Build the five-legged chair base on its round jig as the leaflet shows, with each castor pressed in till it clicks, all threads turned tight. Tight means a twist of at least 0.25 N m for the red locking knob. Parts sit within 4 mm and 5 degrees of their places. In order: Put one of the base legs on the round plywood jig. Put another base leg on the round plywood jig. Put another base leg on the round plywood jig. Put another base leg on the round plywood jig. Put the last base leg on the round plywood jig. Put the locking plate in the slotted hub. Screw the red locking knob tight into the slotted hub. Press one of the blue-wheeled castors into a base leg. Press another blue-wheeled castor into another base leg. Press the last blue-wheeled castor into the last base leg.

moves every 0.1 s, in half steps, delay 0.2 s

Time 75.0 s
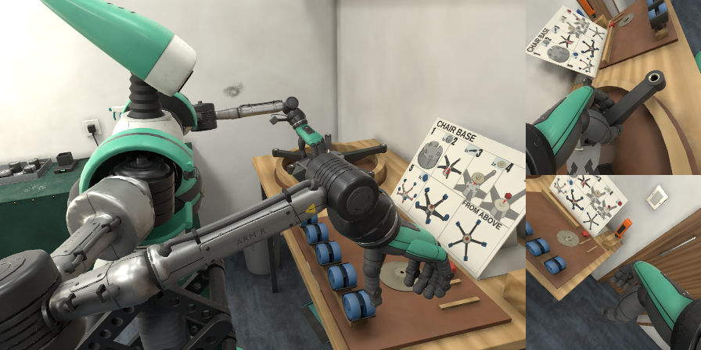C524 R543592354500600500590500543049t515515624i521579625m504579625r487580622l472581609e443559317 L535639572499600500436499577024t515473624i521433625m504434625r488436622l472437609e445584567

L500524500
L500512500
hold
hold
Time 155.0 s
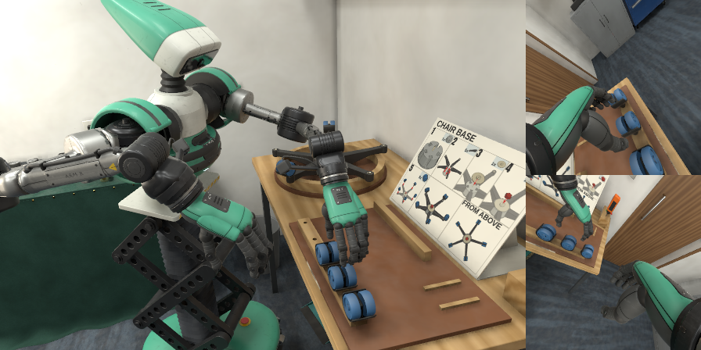C524 R486592375500600500600500493049t515515624i521579625m504579625r487580622l472581609e381558393 L533624419499600506482494598077t515499624i521408626m504407625r487407622l473409609e522584524

L502506501e503496503
hold
hold
hold
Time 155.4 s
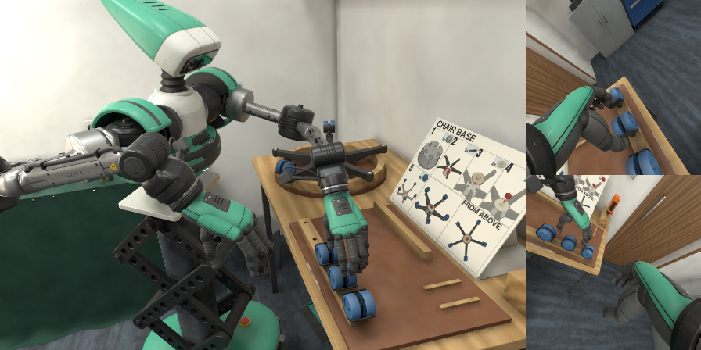C524 R486592375500600500600500493049t515515624i521579625m504579625r487580622l472581609e381559393 L533629419499600505482494598077t515499624i521408626m504408625r487407622l473409609e522583524

hold
L504516501501502502500t500495500i500502500m500503500r500502500l500503501e500496500
L507536502501502504500t500493500i500504500m500505500r500504500l500505501e499494498
L505550505t500493500i500504500m500505500r500504500l500503500e502494499
L502556506t500494500i500504500m500505500r500504500l499500499e502502499
